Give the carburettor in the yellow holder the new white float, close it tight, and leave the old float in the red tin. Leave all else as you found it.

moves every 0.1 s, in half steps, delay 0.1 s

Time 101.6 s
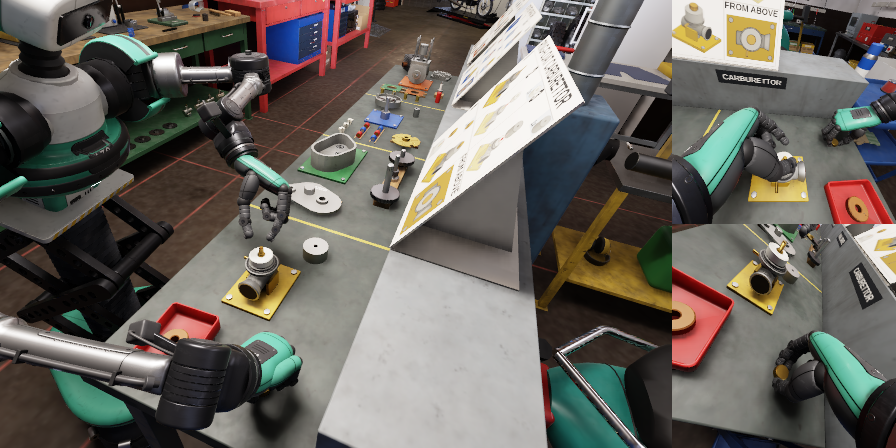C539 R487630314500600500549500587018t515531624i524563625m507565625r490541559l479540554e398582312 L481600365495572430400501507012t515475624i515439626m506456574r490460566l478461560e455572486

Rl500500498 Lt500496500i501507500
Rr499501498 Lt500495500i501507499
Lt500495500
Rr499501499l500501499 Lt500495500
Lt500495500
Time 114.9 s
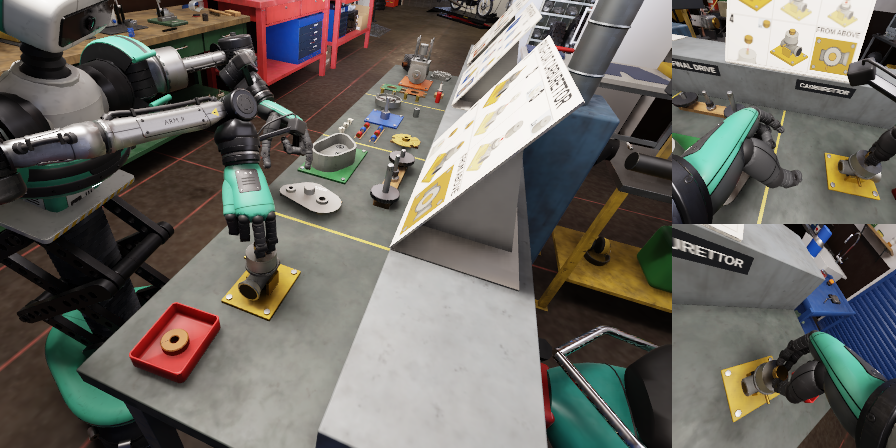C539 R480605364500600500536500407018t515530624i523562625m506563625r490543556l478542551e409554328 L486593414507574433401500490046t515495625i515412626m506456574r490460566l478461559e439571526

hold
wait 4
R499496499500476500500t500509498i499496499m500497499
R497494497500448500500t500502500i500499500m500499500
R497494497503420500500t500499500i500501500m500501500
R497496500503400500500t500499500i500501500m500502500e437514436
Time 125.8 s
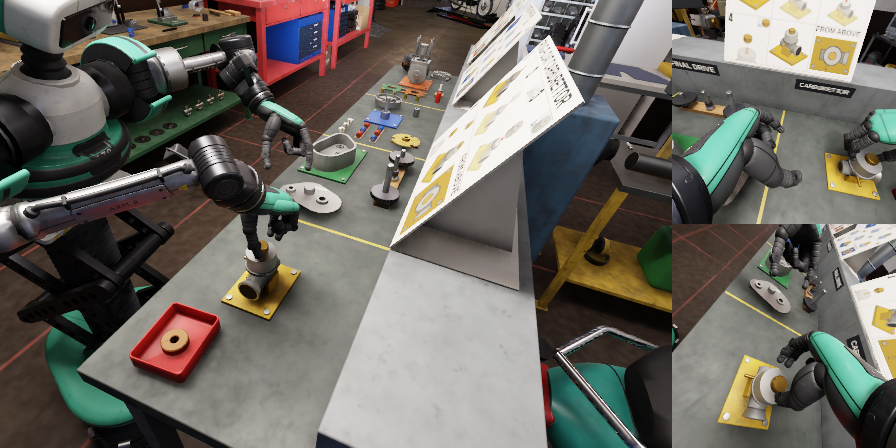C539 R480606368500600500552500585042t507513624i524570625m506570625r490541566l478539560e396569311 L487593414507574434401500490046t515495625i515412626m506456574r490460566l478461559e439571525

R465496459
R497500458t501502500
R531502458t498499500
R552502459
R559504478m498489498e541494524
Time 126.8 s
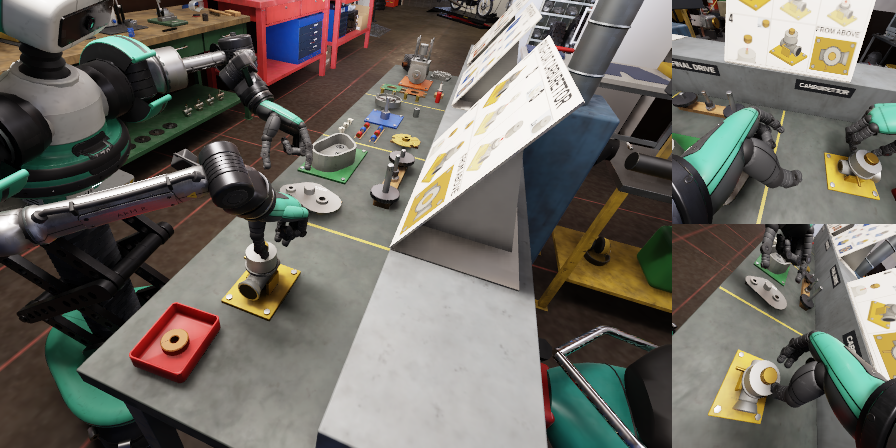C539 R485606365500600500552500585034t513521624i523570625m506570625r490541566l478539560e398569312 L486593414507574434401500490046t515495625i515412626m506456574r490460566l478461559e439571525

R466500486i500501500
Rt503503500
Rt501501500
hold
hold
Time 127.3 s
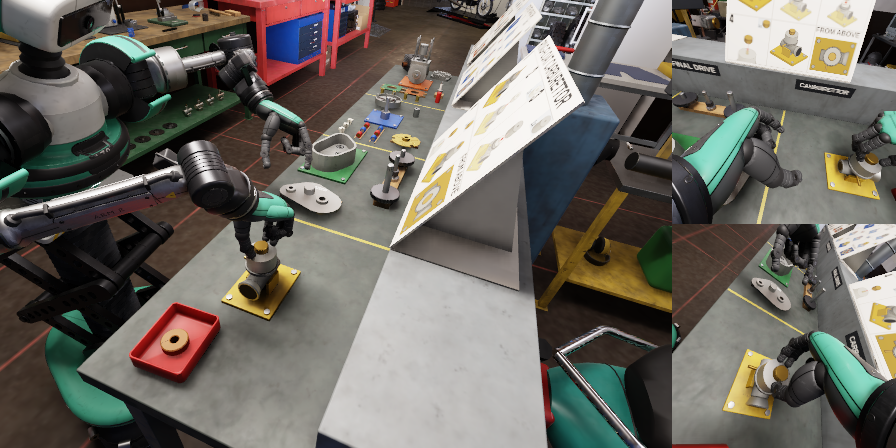C539 R480606364500600500552500585033t515523624i524571625m506571625r490541566l478539560e394570309 L486593414507574434401500490046t515495625i515412626m506456574r490460566l478461559e439571526

hold
R473498504
R450498507
R463498491
R494498472
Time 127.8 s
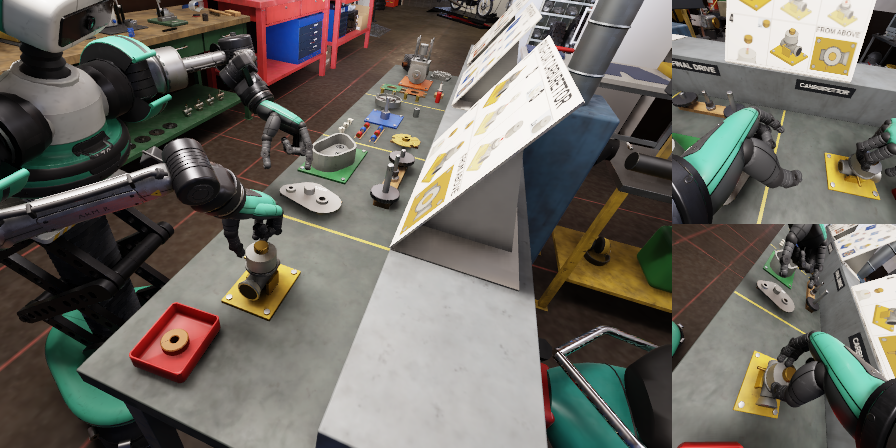C539 R474606364500600500552500585033t515523624i524571625m506571625r490541566l478539560e390570307 L486593414507574433401500490046t515495625i515412626m506456574r490460566l478461559e439571526

R528500461m500499500e513494507
R552502459
R561502479m498488498
R555504502i498493499m499489498
R531500534i498492499m500498499
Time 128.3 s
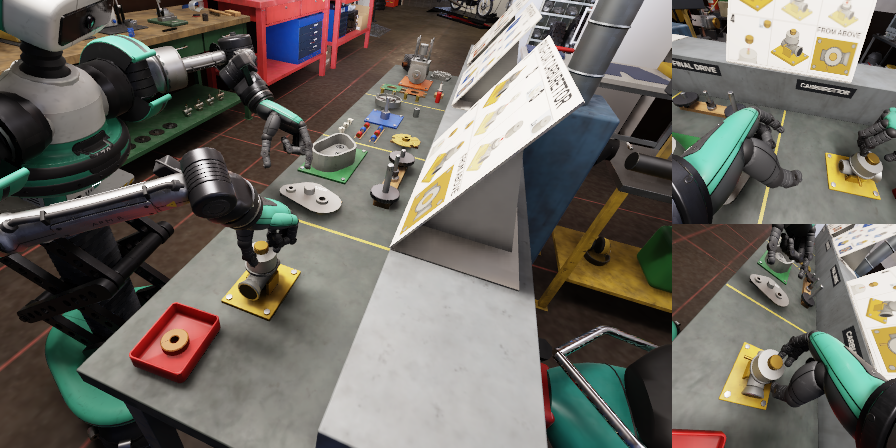C539 R484606359500600500552500585033t515523624i524572625m506570625r490541566l478539560e396570311 L486593414507574434401500490046t515495625i515412626m506456574r490460566l478461559e439571526

R504498552i500498500m500501500
R477496531
R460498497
R468500487i500501500
hold
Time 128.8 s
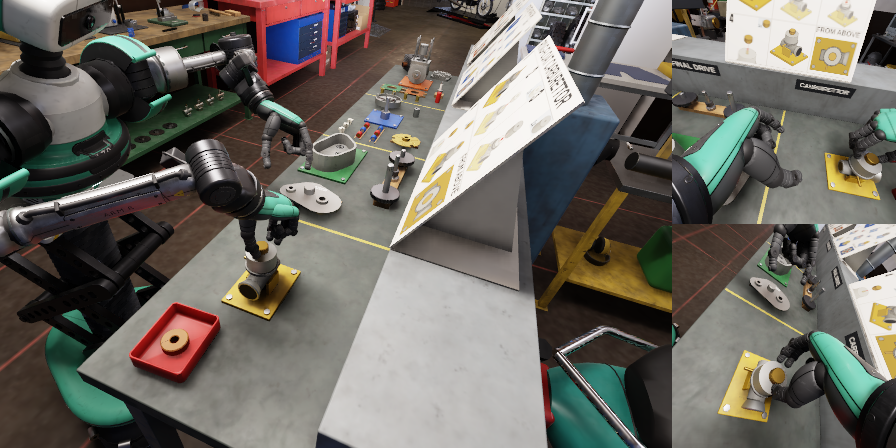C539 R480606364500600500552500585033t515522624i524570625m506570625r490541566l478539560e394570309 L486593414507574434401500490046t515495625i515412626m506456574r490460566l478461559e439571526

R499498499
hold
hold
hold
Rt500504500i500495500m500496500
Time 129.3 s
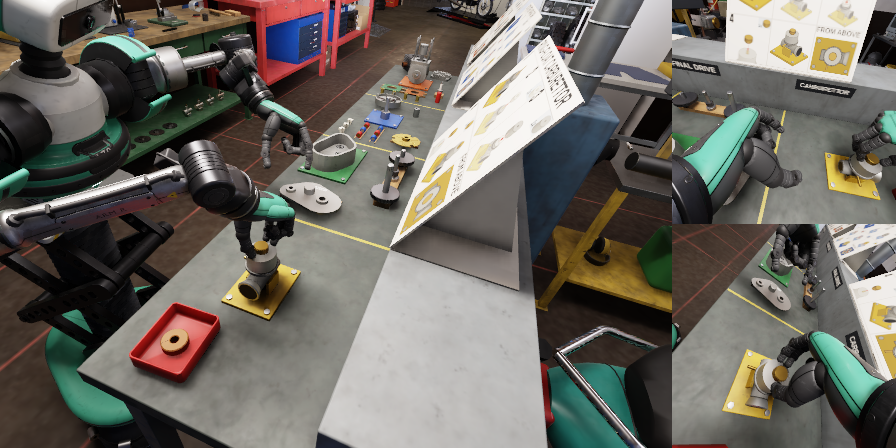C539 R480606364500600500552500585033t515523624i524571625m506570625r490541566l478539560e394570309 L486593414507574434401500490046t515495625i515412626m506456574r490460566l478461559e439571526

R500500500
Rt500504500i500495500m500496500
Rt500503500i500495500m500496500
Rt500503500i500495500m500496500
Rt500503500i500495500m500496500
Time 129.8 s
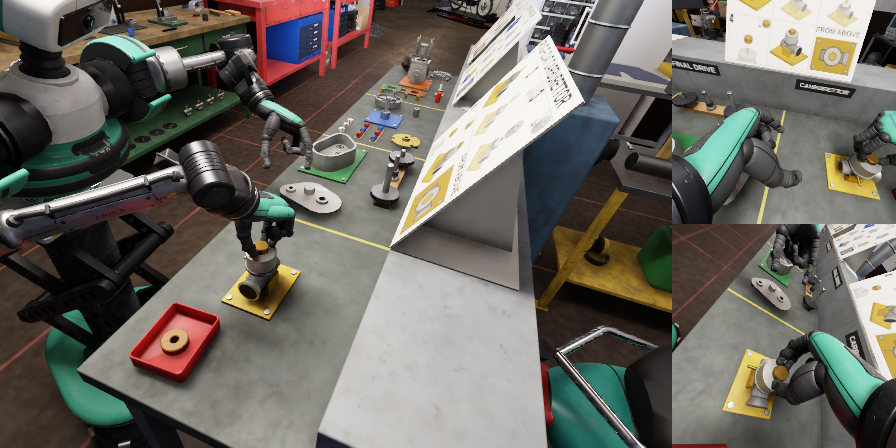C539 R480606364500600500552500585021t515527624i524564625m506564625r490541566l478539560e394570309 L486593414507574434401500490046t515495625i515412626m506456574r490460566l478461559e439571526

Rt500499500i500499500m500496500
Rt500505499i499496499m500498499
Rt502520494i498490496m500492496r500500498l501500498
Rt503532488i498484494m499487494r500500497
R499500499500506500500t502525491i498488496m500490496l501500497
R500498500500514500500t502525491i498487496m500489496r500500497l501500497
R500498500500520500500m500489495r500500497e490488496
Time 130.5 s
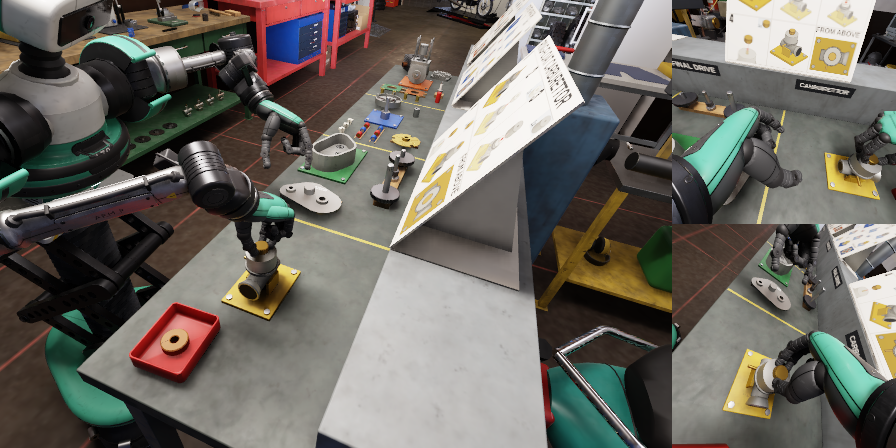C539 R480606364500600500555500584016t516530624i524562625m506562625r490540563l479539557e393570309 L486593414507574434401500490046t515495625i515412626m506456574r490460566l478461559e439571526

R500498500500524500500t502526490i497486495m499488494l500500498
R500498500500526500500t503526490r500500497l500500498
R500500500500524500500t504527490l500500498
R500498500500524500500t504529488i497485494m500487494r500501497l500501498
R500498500500524500500l500501498
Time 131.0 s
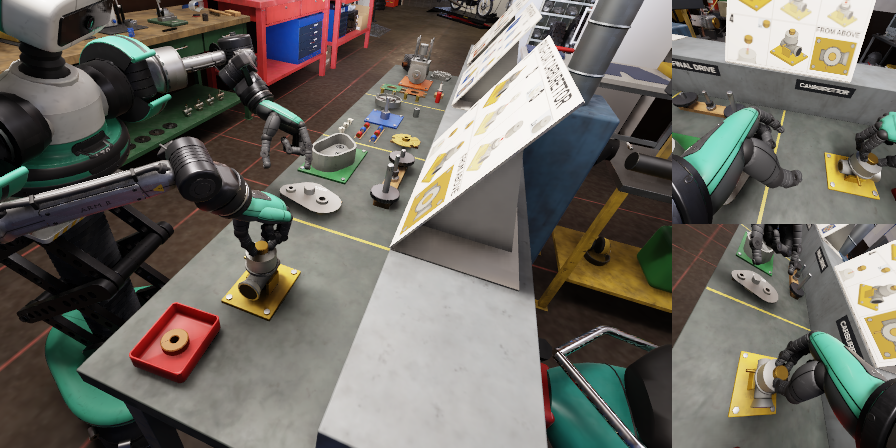C539 R480606364500600500570500572016t515530624i524561625m505562624r490540559l479539554e391568308 L486593414507574433401500490046t515495625i515412626m506456574r490460566l478461559e439571526

R500498500500524500500t504530487i497484494r500501498
R500498500500524500500m500486494r500501498l500501499
R500498500499524499500t504531487l500501499
R500498500499524499500i497483493r499501499
R500498500500524500500t504532486m500485493r499501499l500501499
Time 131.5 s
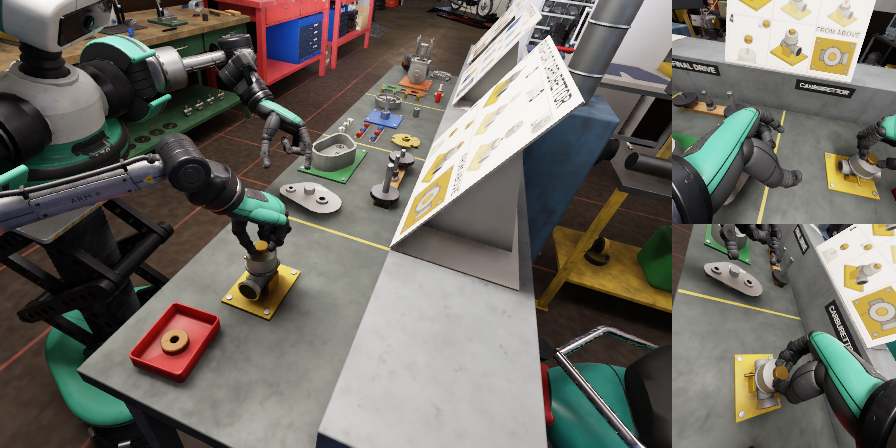C539 R480606364500600500584500555016t515530624i524561625m506562625r490542557l478541552e388567307 L486593414507574434401500490046t515495625i515412626m506456574r490460566l478461559e439571526

R500498500500524500500t504533485i497482493e494484500
R500498500500524500500m499484493
R500498500500524500500
R500498500500524500500
R500498500499524501500
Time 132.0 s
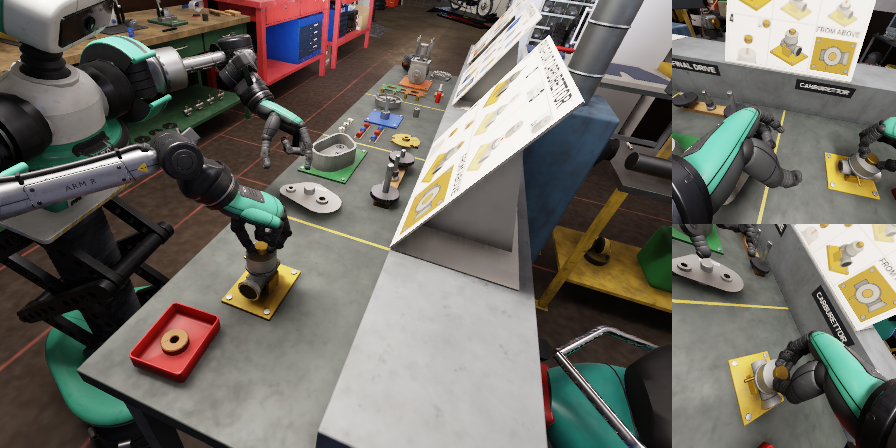C539 R480606364500600501594500535016t515531624i524561625m505561625r490543556l478542551e387564307 L486593414507574433401500490046t515495625i515412626m506456574r490460566l478461559e439571526

R500498500499524501500
R500498500500524500500
R500498500500524500500
R500498500500524500500
R500498500499524501500
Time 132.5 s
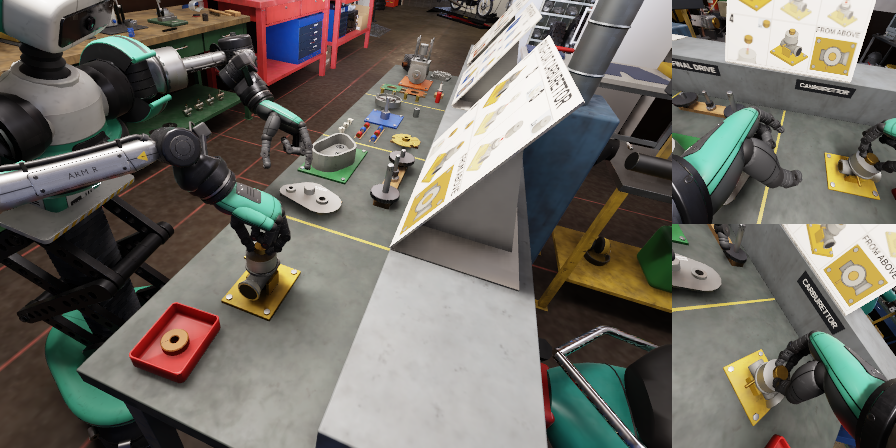C539 R480606364500600501599500514015t515531624i524561625m504561625r490543556l478542551e388563308 L486593414507574434401500490046t515495625i515412626m506456574r490460566l478461559e439571526

R500498500499524501500
R500498500500524500500
R499498499500524500500
R499498499500524500500e511486511
R500498500499524501500
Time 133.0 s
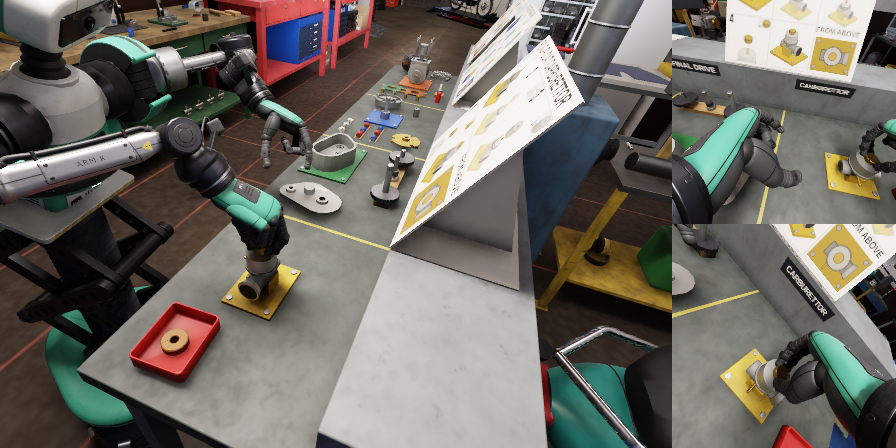C539 R480606364500600501600500490015t515531624i524561625m504561625r490543556l478542551e391560310 L486593414507574434401500490046t515495625i515412626m506456574r490460566l478461559e439571526

R500498500499524501500
R499498499500524500500
R499498499499524499500
R499498499499524501500
R499498499499520501500
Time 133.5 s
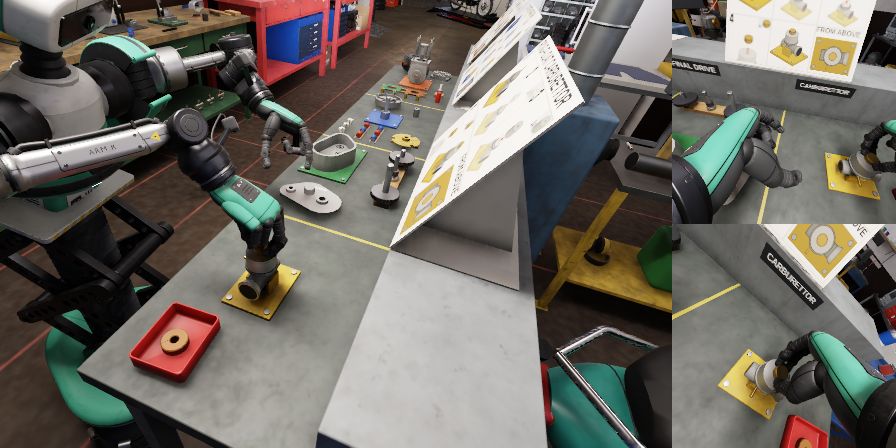C539 R480606364500600500595500469015t513531624i524561625m504561625r490543556l478542551e394558312 L486593414507574434401500490046t515495625i515412626m506456574r490460566l478461559e439571526

R499498499500516500500
R499498499500510500500
R500498497500508500500
R500498497500508500500t508533485i496481492m501484492r500501500
R500498497500510500500
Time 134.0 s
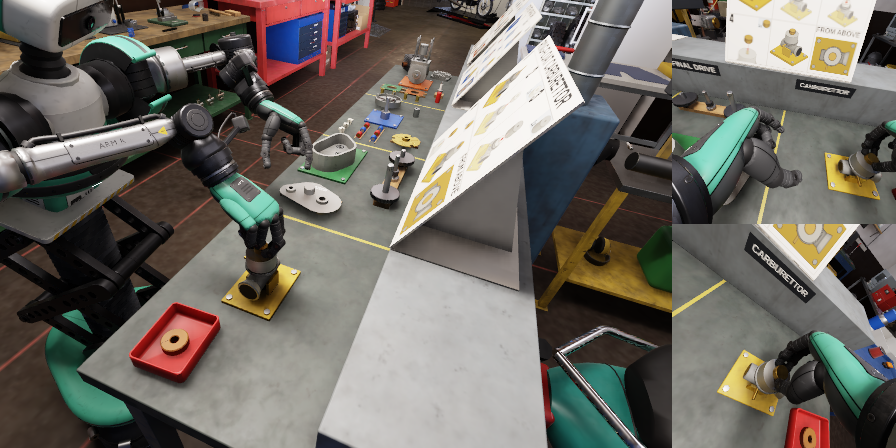C539 R480606364500600500591500460015t512531623i524561625m504561625r490543556l478542551e395557314 L486593414507574433401500490046t515495625i515412626m506456574r490460566l478461559e439571526

R500498497499510501500
R499498499499508501500e504490507
R499498499500508500500t509533485m500485492e503490506
R499498499500508500500
R499498499501508501500
